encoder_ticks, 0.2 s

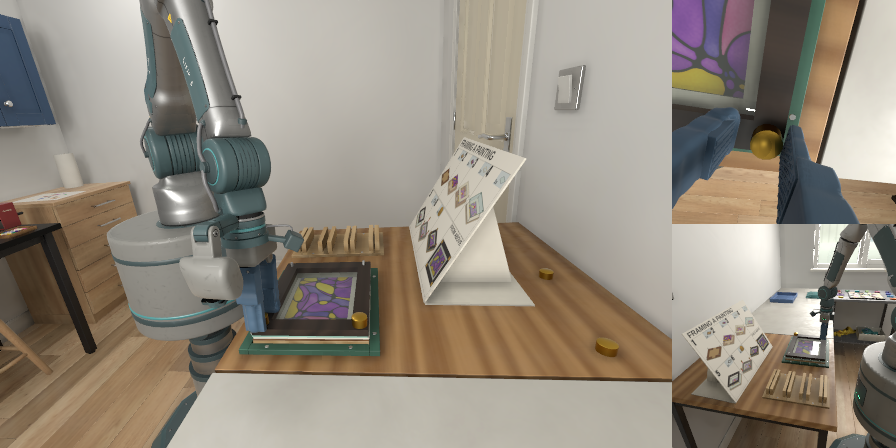R joints 48 31 125 -11 20 148, 320 -343 50, -1 -9 -100, -11 -99 9, 37. Torso joints 154. Base. Camera 520 -757 352, -13 94 -32, 99 11 -8
2592,2406,3470,1928,2280,3735,37,154,0,0,2048

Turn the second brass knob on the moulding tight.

2597,2403,3472,1980,2259,3363,38,154,0,0,2048
